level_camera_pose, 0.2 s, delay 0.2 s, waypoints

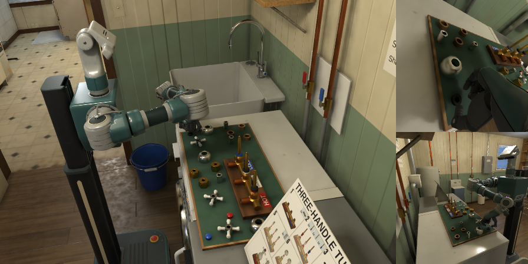R -93 872 1326, -1 100 0, 86 1 -51, 21, tips 17 22 107, 17 72 108, 6 44 74, -10 41 65, -21 39 60. Base. Camera 903, -4 55 83, 100 6 0
R477718581499600500586501449021t500500500i500500500m500500500r500500500l500500500 B500500500

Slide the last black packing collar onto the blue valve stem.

R477724581499600500586501449021t500501500i500499500m500500499r500500498
